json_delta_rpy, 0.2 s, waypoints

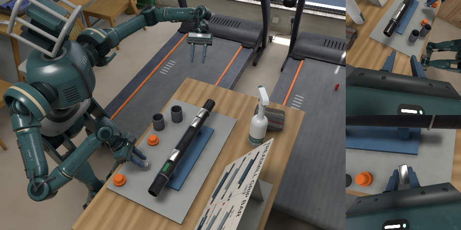R 478 -121 65, 54 19 -82, 33 -94 0, 25. L 483 383 218, 18 -67 -72, -97 -26 -1, 40. Base. Camera 998 -666 1082, -38 58 -72, 87 48 -7

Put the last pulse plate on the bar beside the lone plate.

{"right": {"position": {"x": 9.2, "y": -19.3, "z": 37.1}, "rotation": {"roll": -0.1, "pitch": 0.4, "yaw": 12.9}, "grip": 0.14}, "left": {"position": {"x": 0.0, "y": -0.2, "z": 0.0}, "rotation": {"roll": 0.1, "pitch": 0.0, "yaw": 0.1}}, "base": {"forward": 0.1, "left": -0.1, "turn_left": 0.0}}
